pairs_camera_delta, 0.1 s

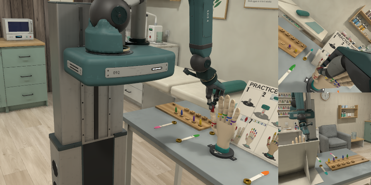R 313 56 1170, -3 93 37, 88 -15 46, 0, tips 15 35 124, 17 52 126, 6 44 69. Base. Camera 587, 5 -95 -31

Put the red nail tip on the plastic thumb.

position x=+0 y=+0 z=+0 grip=+12 thumb thumb_x=+0 thumb_y=-5 thumb_z=+0 index index_x=-2 index_y=+18 index_z=+0 middle middle_x=+0 middle_y=+0 middle_z=+3
